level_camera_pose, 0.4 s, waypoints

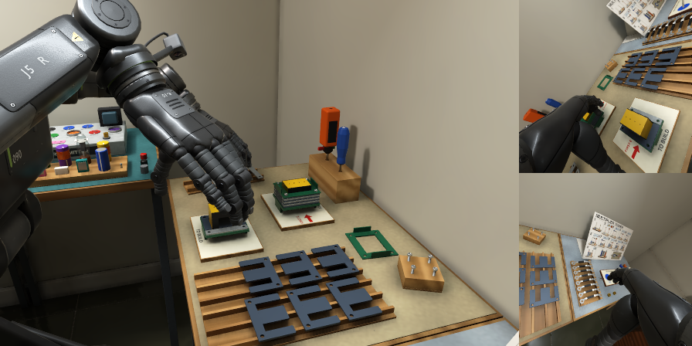R -73 234 429, 3 100 -3, 88 -4 -48, 96, tips 15 -15 120, 21 111 120, 4 114 119, -13 117 116, -29 114 95. L -96 378 834, 7 100 2, -97 7 24, 96, tips 15 21 119, 22 -113 120, 4 -99 125, -13 -114 118, -28 -111 98. Base. Camera 529, 0 42 91, 100 0 0
R482559357503600497588496452096t500500500i500500500m500500500r500500500l500500500 L476594459507600502403507524096t500500500i500500500m500500500r500500500l500500500 B500500500

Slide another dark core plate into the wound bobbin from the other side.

R491560365504600496568494427096t500492497i500505498m500503500r500501500 L471580472507600498413507550096m500499500l500499500 B499500500
